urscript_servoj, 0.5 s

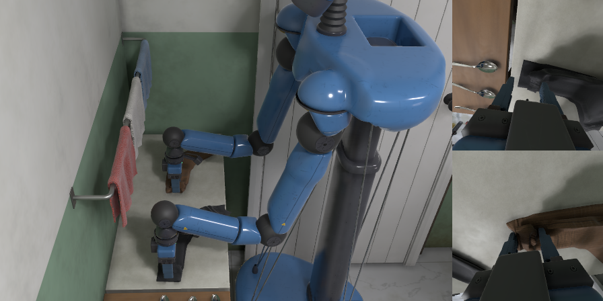R joints -8 8 100 -1 -108 8, 477 -163 796, 0 -2 -100, -1 -100 2, 46. L joints 5 9 105 0 -114 -5, 480 248 834, 0 0 -100, 0 -100 0, 55. Torso joints 649. Base. Camera 364 1187 2014, -4 -79 -62, -100 4 2
servoj([-0.1394, 0.1392, 1.7387, -0.0169, -1.8788, 0.1395]) # right
rq_move(131) # right
servoj([0.0798, 0.1656, 1.8279, 0.0007, -1.9943, -0.0843]) # left
rq_move(106) # left
set_torso([0.649])
set_base([0.000, 0.000, 0.0000])

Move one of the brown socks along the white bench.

servoj([-0.1028, 0.1346, 1.7454, 0.0018, -1.8757, 0.1085]) # right
rq_move(164) # right
set_base([0.000, 0.000, -0.0002])
